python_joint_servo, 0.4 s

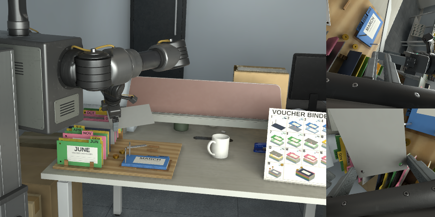R joints 93 18 -108 116 -54 -38 47, 535 -35 953, 52 32 -79, -56 -57 -60, 104. L joints 92 21 -100 72 -46 41 -70, 596 28 1027, -19 -71 -67, -64 -42 64, 14. Torso joints 767. Base. Camera -981 -973 1489, 87 41 -27, 43 -90 3
right.servo_j([1.623, 0.316, -1.890, 2.031, -0.946, -0.670, 0.818])
right.gripper.move(0.104)
left.servo_j([1.612, 0.362, -1.751, 1.258, -0.810, 0.711, -1.215])
left.gripper.move(0.014)
torso.move(0.767)
base.move(0.000, 0.000, 0.000)

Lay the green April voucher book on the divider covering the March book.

right.servo_j([1.643, 0.281, -1.880, 1.869, -1.092, -0.367, 0.984])
right.gripper.move(0.095)
left.servo_j([1.712, 0.398, -1.868, 1.457, -0.819, 0.530, -1.316])
base.move(0.000, 0.000, -0.001)
